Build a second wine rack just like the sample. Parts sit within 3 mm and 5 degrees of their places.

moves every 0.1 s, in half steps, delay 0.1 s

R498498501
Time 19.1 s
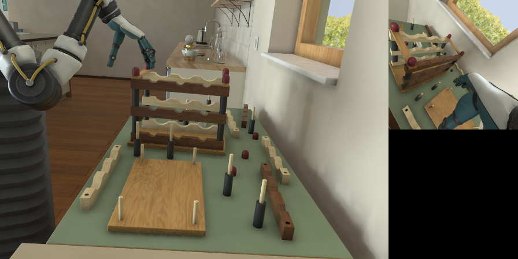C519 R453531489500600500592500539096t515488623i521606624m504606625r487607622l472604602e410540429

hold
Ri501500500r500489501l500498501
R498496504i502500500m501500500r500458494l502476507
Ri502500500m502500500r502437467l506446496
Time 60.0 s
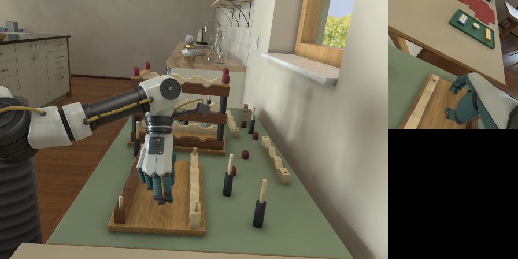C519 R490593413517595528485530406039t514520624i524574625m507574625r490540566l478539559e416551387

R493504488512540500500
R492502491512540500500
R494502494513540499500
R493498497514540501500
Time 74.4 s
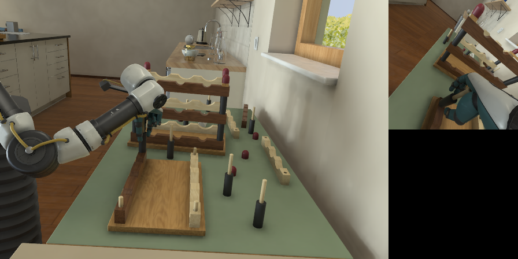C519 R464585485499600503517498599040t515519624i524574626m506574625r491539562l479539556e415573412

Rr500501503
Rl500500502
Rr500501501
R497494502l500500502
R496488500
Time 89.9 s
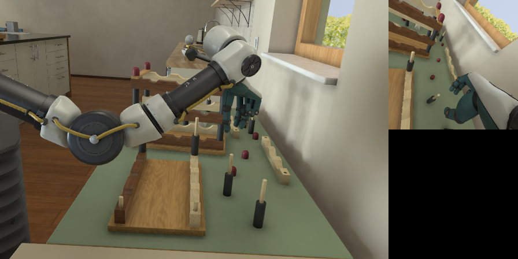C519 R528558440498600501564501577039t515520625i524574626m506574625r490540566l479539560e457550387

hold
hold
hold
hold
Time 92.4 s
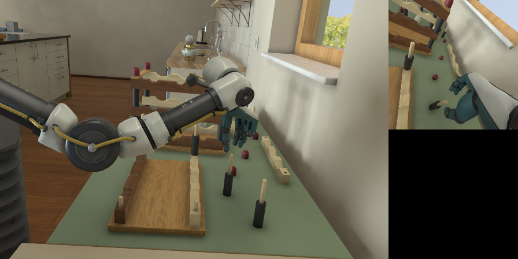C519 R530574448500600500564500577039t515520625i524574626m506574625r490540566l479539560e454556391

R497542499
R497570499
R497580499
R497578499
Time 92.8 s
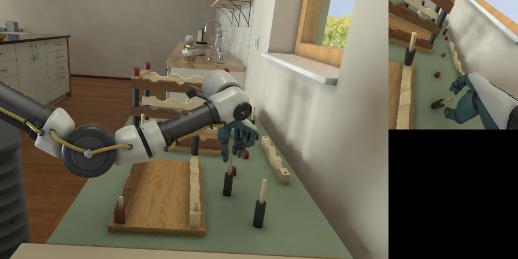C519 R530584448500600500564500577039t515520625i524574626m506574625r490540566l479539560e452559391

R498566501500500500500
R497546502
R497530502
R496516500
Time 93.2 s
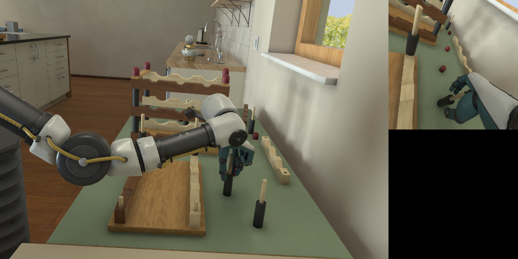C519 R530596448500600500564500577039t515520625i524574626m506574625r490540566l479539560e449563390

R497508499
hold
hold
hold
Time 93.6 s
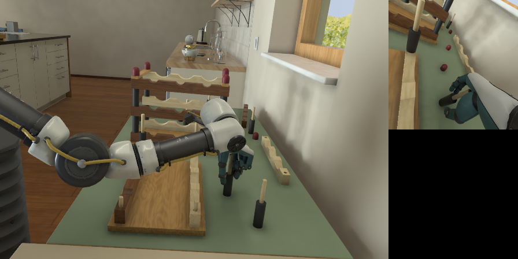C519 R530598448500600500564500577039t515520625i524574626m506574625r490540566l479539560e449564390

Rt500506500i500495500m500495500
hold
Rt500506500i500494500m500495500
Rt500505500i500494500m500495500
Rt500505500i500494500m500495500
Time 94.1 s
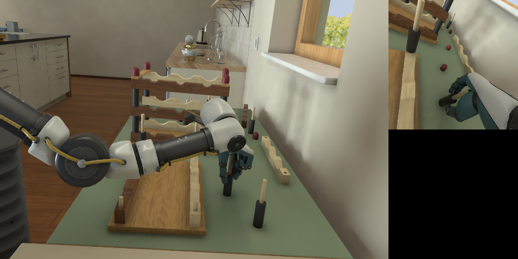C519 R530598448500600500564500577027t515526625i524568626m506568625r490540566l479539560e449564390

Rt500505500i500494500m500495500
Rt500505500i500494500m500495500
Rt500500499i500499500m500495500
Rt500505498i499497499m500498499
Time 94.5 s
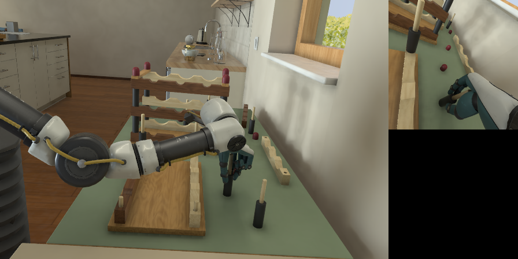C519 R530598448500600500564500577019t515529625i524563626m506563626r490540566l479539560e449564390

Rt501513497i499494498m500497498r500501498l500500498
Rt502516496i499493498m500496498r500500497
Rm500495498l501500497
Rt502513496r500500497
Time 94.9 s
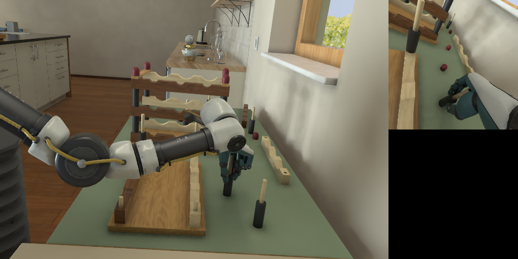C519 R530598448500600500564500577017t515531625i524562626m507562625r490540564l479539558e449564390

Rr500500497l501500497
Ri499492497r500500497
hold
Rr500500497l500500498
hold
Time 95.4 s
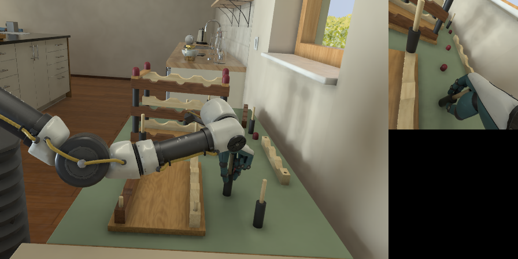C519 R530598448500600500564500577017t515531624i525562625m507562625r491540560l480539555e449564390

Ri498493498m499494497r499498499l500500498
hold
hold
Rm500495498
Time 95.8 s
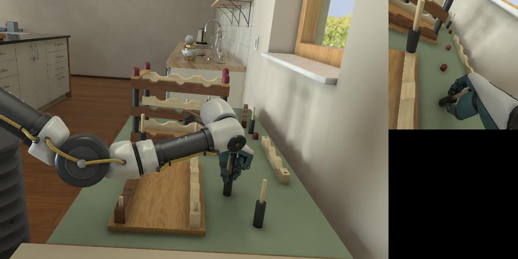C519 R530598448500600500564500577016t515531624i524562625m506562625r490538558l479539552e449564390

hold
Ri499492498
hold
hold
hold
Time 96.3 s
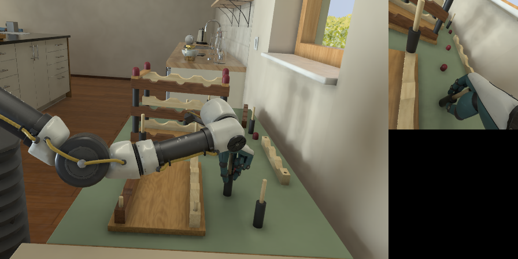C519 R530598448500600500564500577016t515531624i524562626m506562625r490538558l479539552e449564390

hold
R495474499
R491454489500498500500
R478440459500494500500
R462442427501490502500
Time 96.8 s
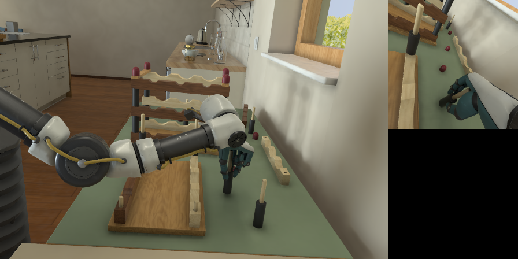C519 R530595447500600500564500577016t515531624i524562626m506562625r490538558l479539552e449563389

R451444406501488502500
R446444402500488500500
R444446401500488500500
R442446402500488500500
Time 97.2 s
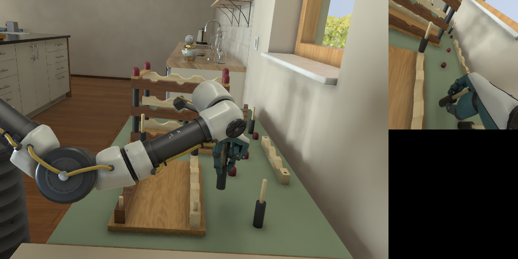C519 R522584431500600500558500581016t515531624i524562626m506562625r490538558l479539552e447565373

R443452408500490500500
R446456416498490501500
R453464433499492503500
R462470448499494503500
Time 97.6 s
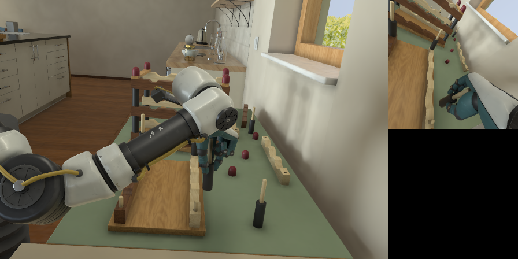C519 R511575413501600500552499585016t515531624i524562626m506562625r490538558l479539552e443560351

R473480467499496503500
R484486481
hold
hold
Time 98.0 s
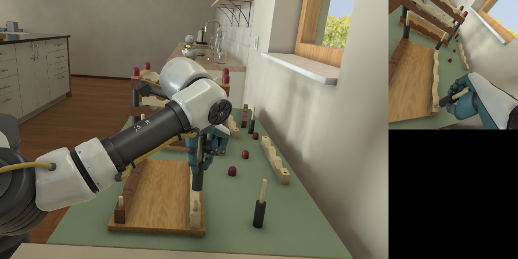C519 R506572406500600500550500587016t515531624i524562626m506562625r490538558l479539552e440554341

hold
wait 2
R499508498502500499500
R500520496504500500500
R500528496
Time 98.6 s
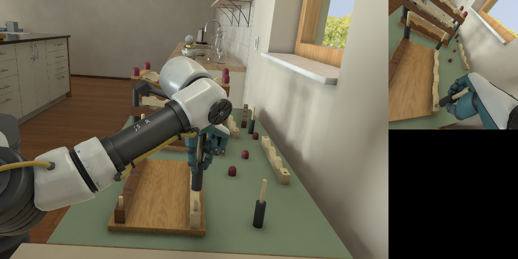C519 R506572405499600500550500587016t515531624i524562626m506562625r490538558l479539552e440554341

R499526498503500501500
R498520501
R498514501
R497510499
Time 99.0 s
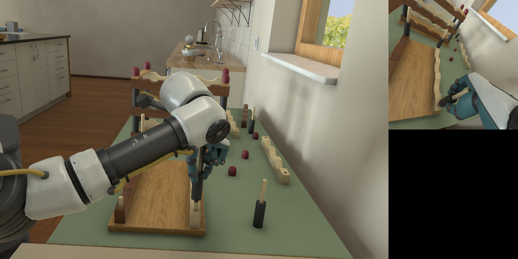C519 R506578405499600502550499587016t515531624i524562626m506562625r490538558l479539552e438556340

R497512499
R497516499
R498520501
R497518502
